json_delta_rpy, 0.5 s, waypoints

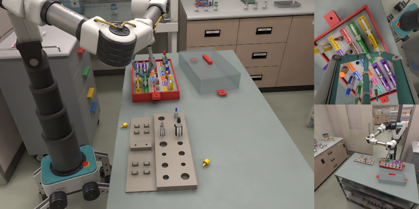R 443 -170 63, -2 -4 -100, -27 96 -3, 6, tips 0 -7 198, 14 9 200, -5 1 197. Base. Camera 151 -1183 629, 26 78 -57, 94 -34 -4

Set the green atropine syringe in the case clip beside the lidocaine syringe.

{"arm": {"position": {"x": 0.0, "y": 0.6, "z": -10.2}, "rotation": {"roll": -0.1, "pitch": 0.0, "yaw": 0.1}, "grip": 0.00, "thumb": {"thumb_x": 0.0, "thumb_y": 8.0, "thumb_z": -2.6}, "index": {"index_x": -13.9, "index_y": -10.2, "index_z": -5.9}, "middle": {"middle_x": 10.4, "middle_y": -2.5, "middle_z": -3.6}}, "base": {"forward": 0.2, "left": 0.0, "turn_left": 0.0}}
